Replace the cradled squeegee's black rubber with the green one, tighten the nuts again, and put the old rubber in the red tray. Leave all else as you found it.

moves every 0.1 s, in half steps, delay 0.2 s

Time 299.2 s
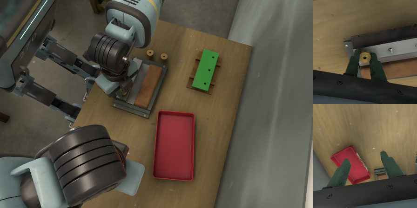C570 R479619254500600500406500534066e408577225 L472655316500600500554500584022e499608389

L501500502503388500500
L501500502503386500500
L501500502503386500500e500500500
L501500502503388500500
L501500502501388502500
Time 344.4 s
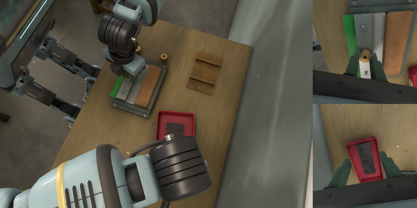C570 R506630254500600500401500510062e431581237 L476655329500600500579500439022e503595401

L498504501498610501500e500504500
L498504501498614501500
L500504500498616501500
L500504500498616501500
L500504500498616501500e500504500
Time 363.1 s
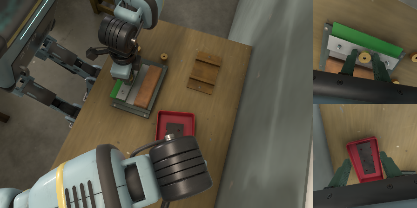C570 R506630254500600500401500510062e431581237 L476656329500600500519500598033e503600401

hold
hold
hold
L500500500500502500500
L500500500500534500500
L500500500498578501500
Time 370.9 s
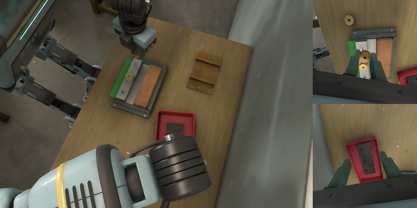C570 R506630254500600500401500510062e431581237 L482644343500600500582500443022e500575417

L495506497
L499504498
hold
hold
L497506500
L497514500
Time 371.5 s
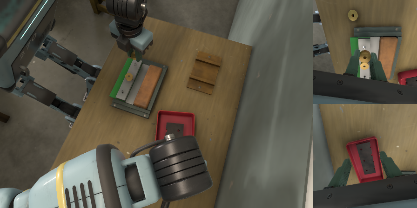C570 R506630254500600500401500510062e431581237 L481645342500600500582500443022e500576416

L497524500
L499530498
L500528500
L500520500
L500514500
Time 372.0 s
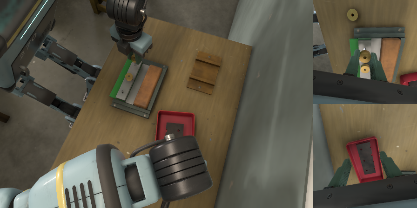C570 R506630254500600500401500510062e431581237 L481651342500600500582500443022e501579415

L500510500
L498508501
L498508501
L500506500
hold
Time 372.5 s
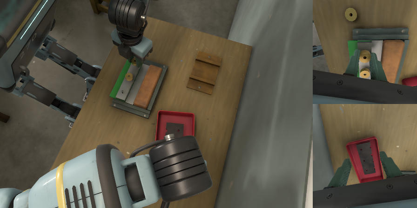C570 R506630254500600500401500510062e431581237 L481654342500600499582500443022e502581414

hold
hold
L500504500
L500508500500508500500
L500508500500548500500e500502497
L500504503500594500500
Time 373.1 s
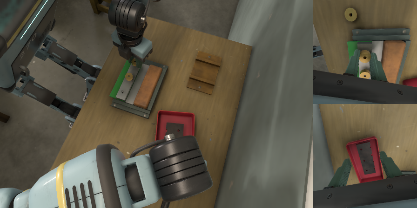C570 R506630254500600500401500510062e431581237 L481655342500600500582500443022e502582414

L500504503500616500500
L500504503500620500500e503514500
L500504503500618500500
L500504503500616500500
L500504503500616500500
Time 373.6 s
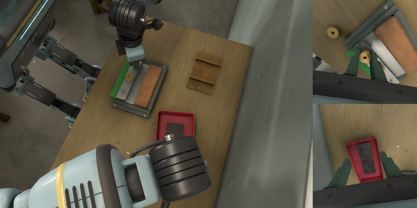C570 R506630254500600500401500510062e431581237 L481655342500600500506500400022e503584414

L500504503500616500500e502510503
L500504503499616498500
L500504503497614500500
L501504502498614501500e502510506
L502504503498614501500
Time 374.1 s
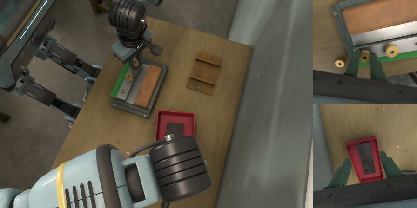C570 R506630254500600500401500510062e431581237 L481655342500600500415501448022e503588415

L501504502497614500500
L501504502498614501500e503510507
L501504502498614501500
L501504502498616501500
L501504502498616501500e502514506
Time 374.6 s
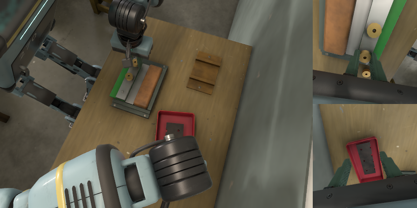C570 R506630254500600500401500510062e431581237 L481656342500600500413500549022e504590415

L501504502498616501500
L501504502498614501500e501508504
L501504502500614503500
L501504502500614503500e501506504
L501504502500616503500
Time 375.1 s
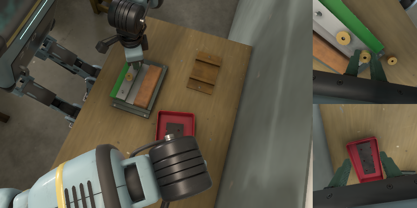C570 R506630254500600500401500510062e431581237 L481656342501600500502500600022e504593415

L501504502500616503500
L501504502500614503500e502512506
L501504502500614503500
L501504502500614503500e501506504
L501504502500610503500
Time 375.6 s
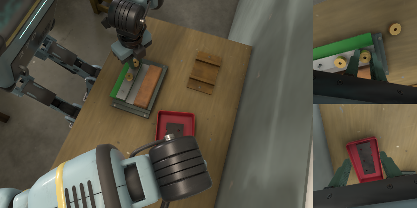C570 R506630254500600500401500510062e431581237 L481656342501600500589499547022e504595415

L501504502500574503500
hold
hold
hold
L501504502500500503511
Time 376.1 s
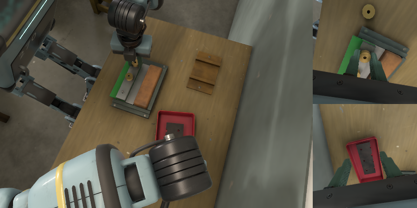C570 R506630254500600500401500510062e431581237 L481656342501600500599499485022e504595415

hold
hold
hold
L499500498500480500500
L500500500500436500500e499492498
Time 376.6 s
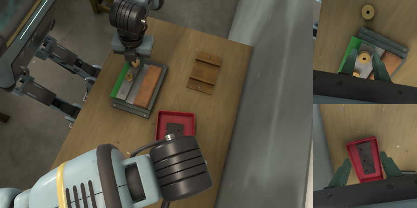C570 R507630254500600500401500510062e431581237 L481656342500600500599500484033e504596416

L500500500501402502500
L501500502501388502500
L501500502502388499500e500494500
L500500500502388499500
L500498500500388500500e499492498
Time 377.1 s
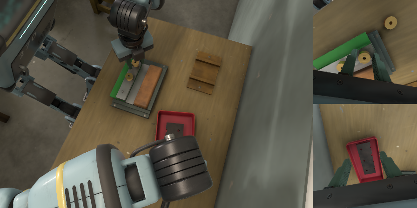C570 R507630254500600500401500510062e431581237 L481656342500600500577500564033e504595416

L500498500500386500500
L500500503501388502500e498488501
L498500501501388502500
L500500500502388499500
L500502500502388499500e500492500
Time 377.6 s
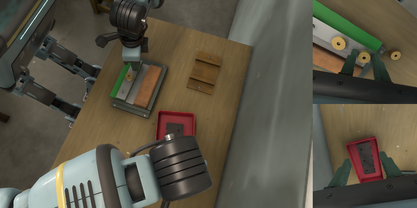C570 R506630254500600500401500511062e431580237 L481656342500600500473500596033e504592416

L500500500500386500500
L498498501501388502500e500490503
L498498501501388502500
L500500500500386500500e498490497
L500500500500388500500
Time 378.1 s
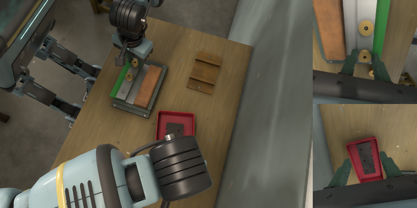C570 R506630254500600500401500510062e431581237 L481656342500600500406500533033e504590415

L500500500501388502500e498490497
L498500501501388502500
L499500498500388500500
L500500500500388500500e496486495
L500500500501388502500
